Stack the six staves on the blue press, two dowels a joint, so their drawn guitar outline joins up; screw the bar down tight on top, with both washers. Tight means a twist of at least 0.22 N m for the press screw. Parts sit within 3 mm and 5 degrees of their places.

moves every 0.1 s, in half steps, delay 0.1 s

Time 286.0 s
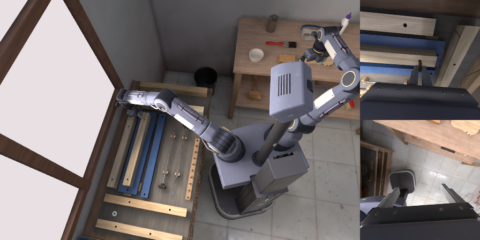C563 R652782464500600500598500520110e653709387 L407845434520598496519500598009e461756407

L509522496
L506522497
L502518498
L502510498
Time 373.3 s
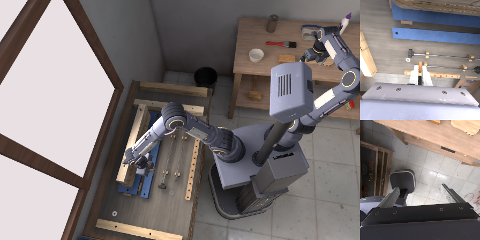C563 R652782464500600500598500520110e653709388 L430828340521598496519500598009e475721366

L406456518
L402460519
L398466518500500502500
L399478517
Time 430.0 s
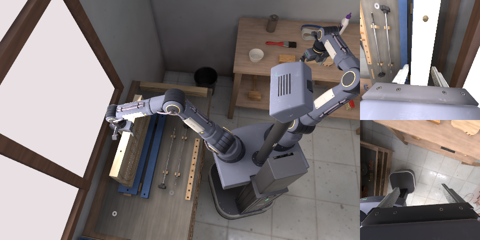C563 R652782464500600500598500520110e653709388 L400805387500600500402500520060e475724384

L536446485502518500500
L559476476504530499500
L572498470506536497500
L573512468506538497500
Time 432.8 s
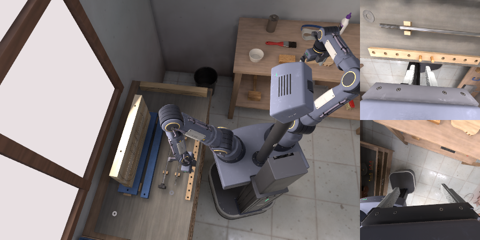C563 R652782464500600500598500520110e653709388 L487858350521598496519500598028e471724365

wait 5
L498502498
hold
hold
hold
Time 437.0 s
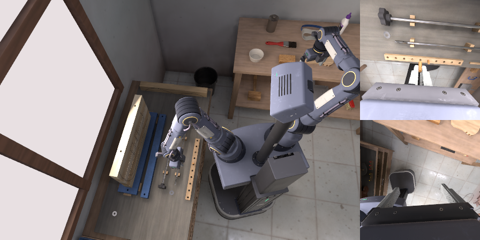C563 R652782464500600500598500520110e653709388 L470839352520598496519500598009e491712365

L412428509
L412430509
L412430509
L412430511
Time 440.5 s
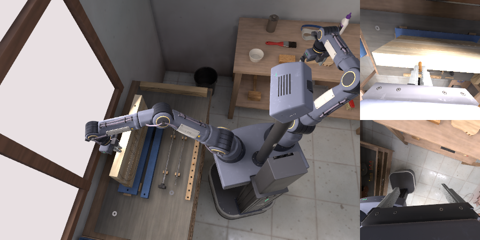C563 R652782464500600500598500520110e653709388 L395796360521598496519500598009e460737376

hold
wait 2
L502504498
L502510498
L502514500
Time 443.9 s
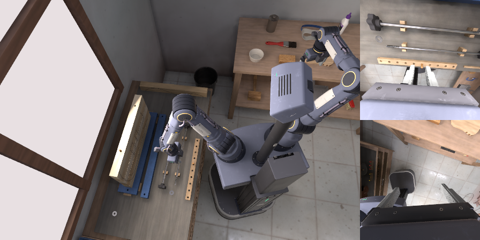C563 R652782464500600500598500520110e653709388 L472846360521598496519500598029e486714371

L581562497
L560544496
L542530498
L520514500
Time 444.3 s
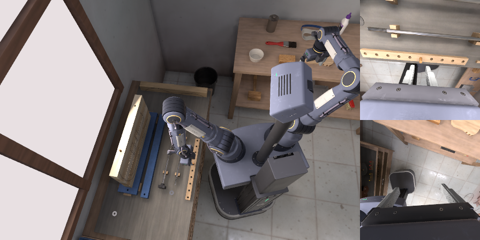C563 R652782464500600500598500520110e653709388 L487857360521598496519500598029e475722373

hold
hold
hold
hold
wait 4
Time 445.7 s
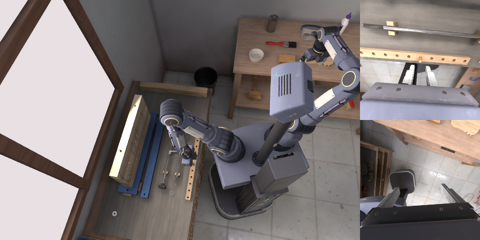C563 R652782464500600500598500520110e653709388 L488859360521598496519500598029e472724371

L502522500
L502538498
L500544498
L500540498
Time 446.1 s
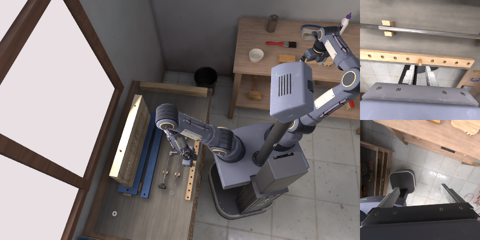C563 R652782464500600500598500520110e653709388 L488864360521598496519500598029e466729369

L500530500
L502516500
hold
hold
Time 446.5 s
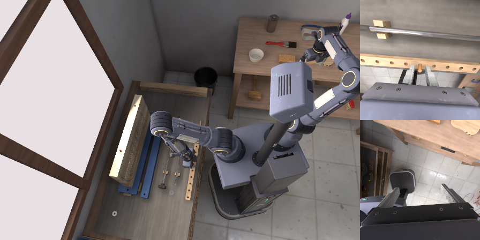C563 R652782464500600500598500520110e653709388 L488870360521598496519500598029e460736365

L500498500500500500472
hold
hold
hold
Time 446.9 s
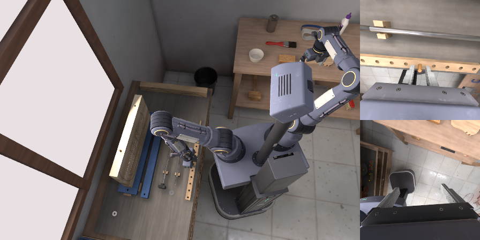C563 R652782464500600500598500520110e653709388 L488870360521598496519500598029e460736365

hold
hold
hold
hold
L502496498
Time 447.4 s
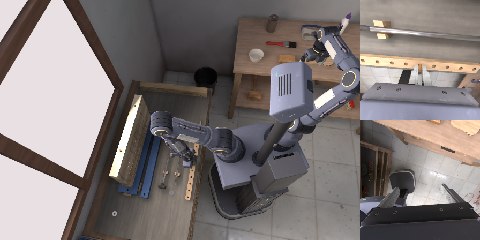C563 R652782464500600500598500520110e653709388 L488870360521598496519500598009e460736365

L502482498
L500468500
L500460500
L502460500
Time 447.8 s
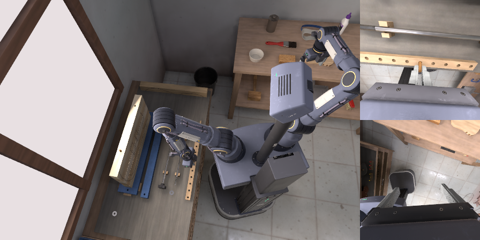C563 R652782464500600500598500520110e653709388 L488865360521598496519500598009e463732367

L502474500
hold
hold
hold
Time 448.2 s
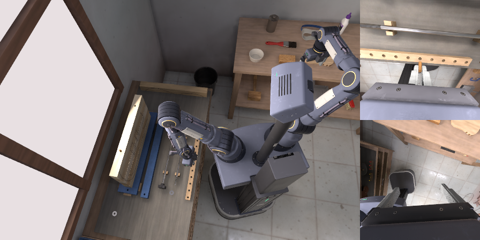C563 R652782464500600500598500520110e653709388 L488861360521598496519500598009e469726370

L491490506
L481478516
L463460532
L449446540e569454531
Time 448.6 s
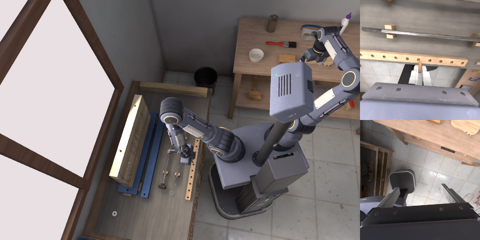C563 R652782464500600500598500520110e653709388 L485858362521598496519500598009e472724374

L440436548e573452510
L438432551e564460492
L437432553
L435430553
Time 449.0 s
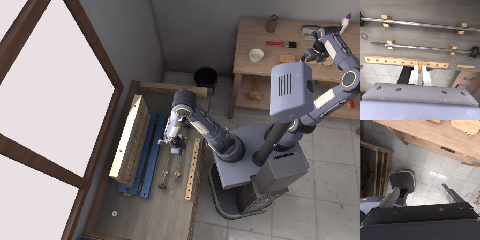C563 R652782464500600500598500520110e653709388 L472845373521598496519500598009e486715377

L435430553
L437432553
L435432553
L433430556
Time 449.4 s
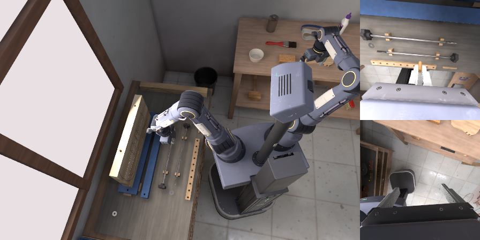C563 R652782464500600500598500520110e653709388 L459830384521598496519500598009e492711372

L433430556
L435432555
L435432555
L437432555
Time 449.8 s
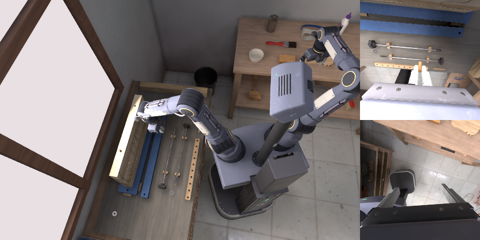C563 R652782464500600500598500520110e653709388 L445815396521598496519500598009e492711375

L437432553
L435432553
L435434553
L433436556
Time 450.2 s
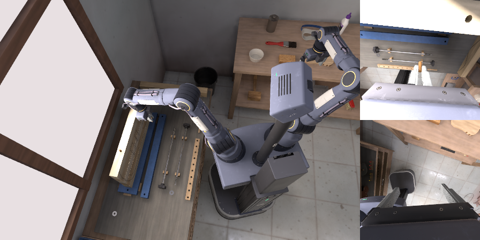C563 R652782464500600500598500520110e653709388 L432801407521598496519500598009e489715383

L430444558
L426456561
L424474561
L428492559
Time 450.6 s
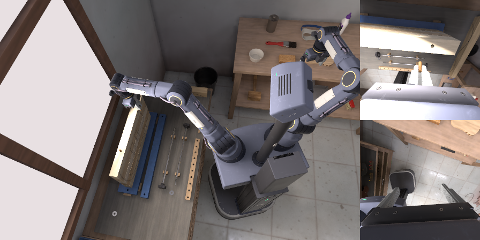C563 R652782464500600500598500520110e653709388 L417790420521598495519501598009e480724395

L444502546
L463506528
L482504512
hold
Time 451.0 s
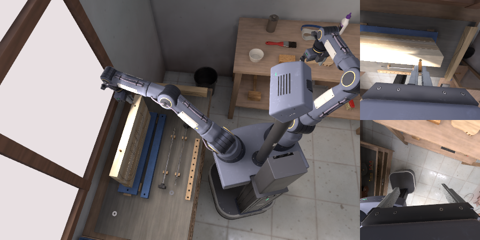C563 R652782464500600500598500520110e653709387 L406790429521598496519500598009e467741402

hold
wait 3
L502498498
L504498497
hold
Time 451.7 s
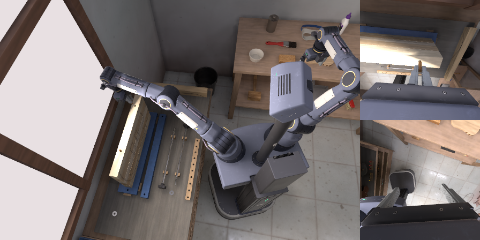C563 R652782464500600500598500520110e653709387 L406790429521598496519500598009e466743402

hold
hold
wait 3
L507506497
L513516493
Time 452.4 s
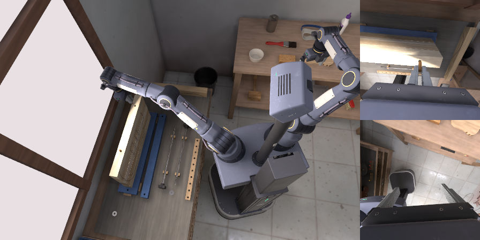C563 R652782464500600500598500520110e653709387 L406790429521598496519500598009e466742402

L515520495
L511520496
L506520497
L502518498
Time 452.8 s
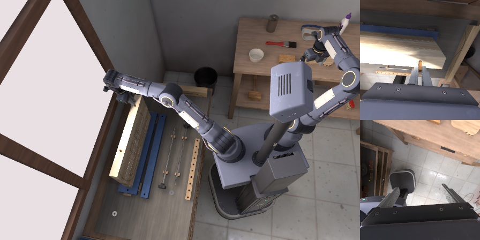C563 R652782464500600500598500520110e653709387 L409795428521598496519500598009e469739402

L502510498
hold
hold
hold
hold
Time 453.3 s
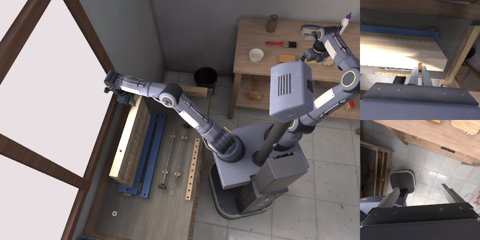C563 R652782464500600500598500520110e653709387 L409797428521598496519500598009e469738402

L502504498
L502510498
L502514500
L502514500500500500520
hold
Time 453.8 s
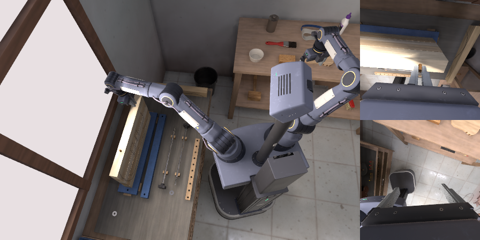C563 R652782464500600500598500520110e653709387 L409799428521598496519500598009e469739402

L502502498
hold
hold
hold
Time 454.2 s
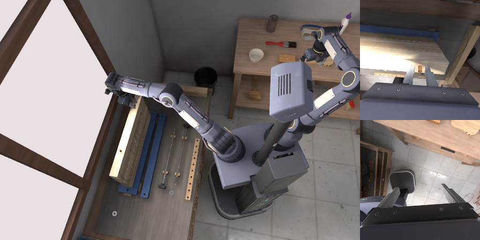C563 R652782464500600500598500520110e653709387 L409800428521598496519500598029e469739403

L502494498
L502480498
L506466501500500502532
L528454517
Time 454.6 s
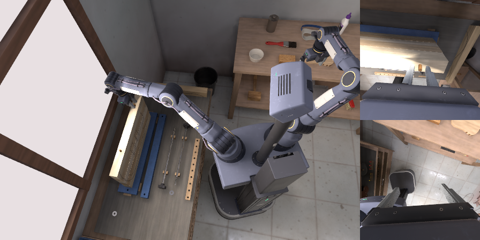C563 R652782464500600500598500520110e653709387 L408798428521598496519500598029e469739402

L554454536500500500500
L573486551e551466521
L580522558
L583544559
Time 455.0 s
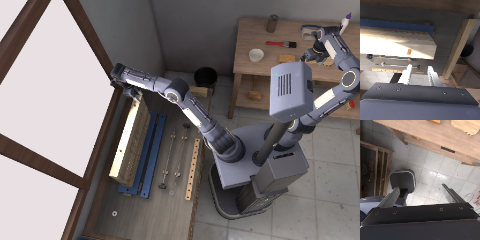C563 R652782464500600500598500520110e653709387 L420793437520598496519500598049e477732404

L583550559
L580552558
L583552559
L582552557
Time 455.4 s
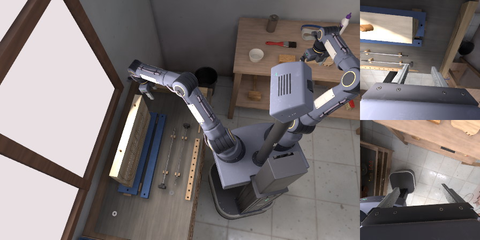C563 R652782464500600500598500520110e653709387 L437804450520598496519500598061e487728408

L580550556
L580552558
L583554561
L583552559
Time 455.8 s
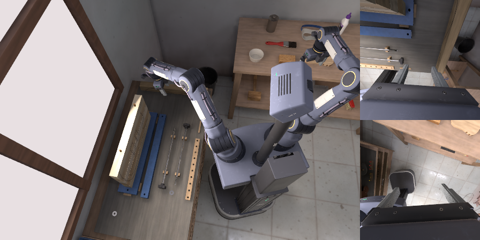C563 R652782464500600500598500520110e653709387 L454815462521598496519500598061e494728414

L580552558
L580552558
L580554558e539530545
L580552558
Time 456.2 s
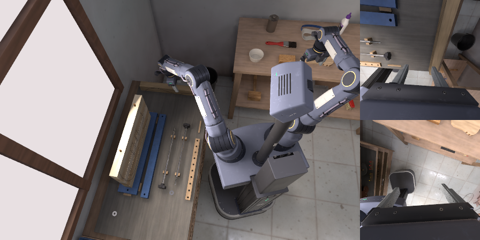C563 R652782464500600500598500520110e653709387 L471827475520598496519500598061e500732421

L581552560
L576550557
L571546551
L557536540
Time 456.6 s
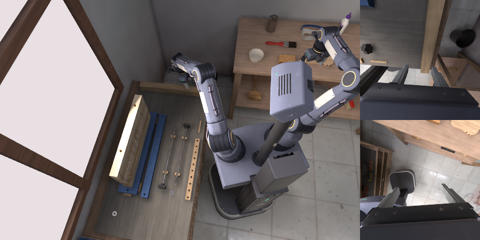C563 R652782464500600500598500520110e653709387 L487838487520598496519500598061e508739430

L536522526
L516510511
hold
hold
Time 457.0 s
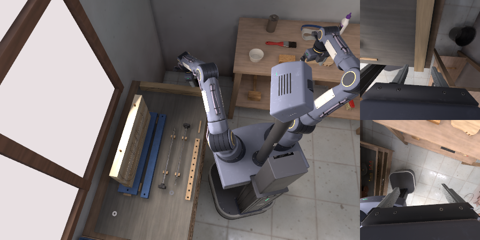C563 R652782464500600500598500520110e653709387 L494842493520598496519500598061e512744435

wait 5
L497498496
hold
hold
hold
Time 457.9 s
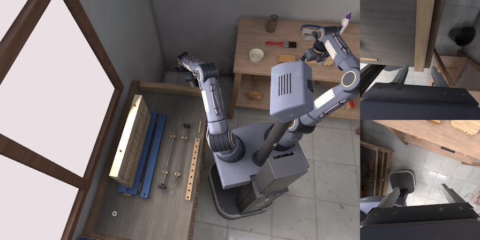C563 R652782464500600500598500520110e653709387 L494842492521598496519500598061e512744434

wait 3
L486502501500500502500
L466506504501500506500
L437514510502500510500
L413520515503500514500
L399522517503500516500
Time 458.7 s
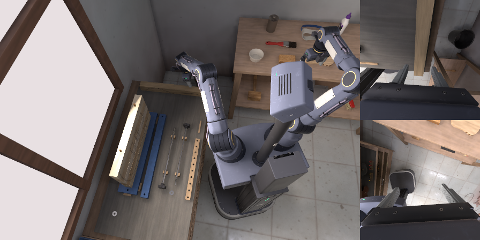C563 R652782464500600500598500520110e653709387 L487844494517599497519500598061e510747436

L396522518503500516500
L398528518503500516500
L403536517505500515500
L431548511504500511500
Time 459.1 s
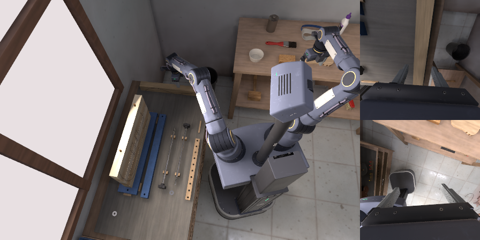C563 R652782464500600500598500520110e653709387 L466849498506600498519501598061e501758439

L458560506
L482566503501500504500
L496562501
L502552500
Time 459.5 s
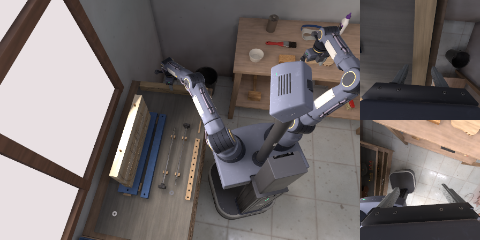C563 R652782464500600500598500520110e653709387 L455861500501600499519500598061e495771441

L502538498
L500520498
hold
hold
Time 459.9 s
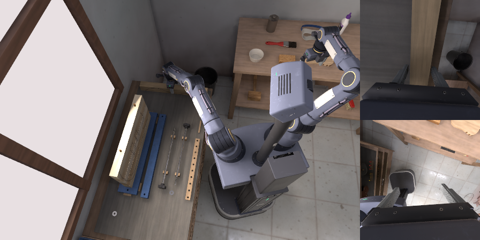C563 R652782464500600500598500520110e653709387 L455870500500600500519500598061e495777442

L502496498500500500460
L502498498500500500460
L500498498500500500460
hold
L500498498502500500460
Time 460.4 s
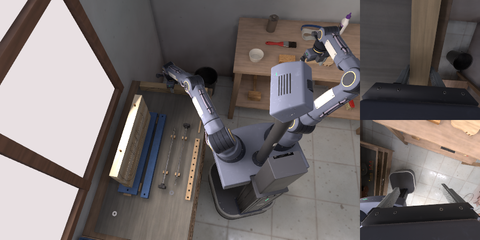C563 R652782464500600500598500520110e653709387 L455870500500600499519501598044e495777442

L502498498502500500490
L502498498500500500490
L502498498500500500490
hold
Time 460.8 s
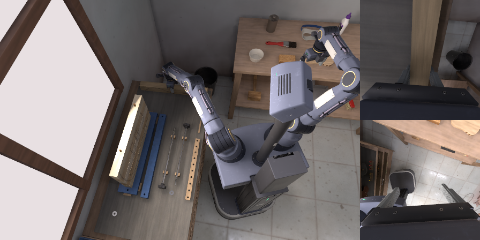C563 R652782464500600500598500520110e653709387 L455870500500600500519500598044e495776442

hold
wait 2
L502484498
L502466498
L500436500
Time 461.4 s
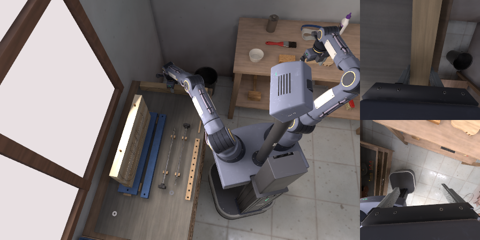C563 R652782465500600500598500520110e653709387 L456869500500600500519500598044e495776442

L500418500
L500424500e510464498
L500448498
L500474498
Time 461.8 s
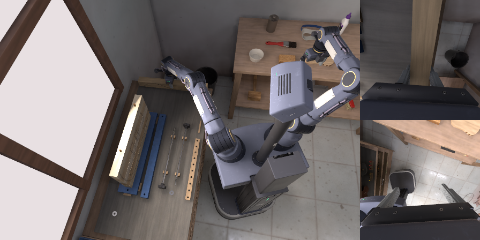C563 R652782464500600500598500520110e653709387 L455855500500600500519500598044e496767440

hold
hold
hold
L498480490500496500500
L492462481500492500500
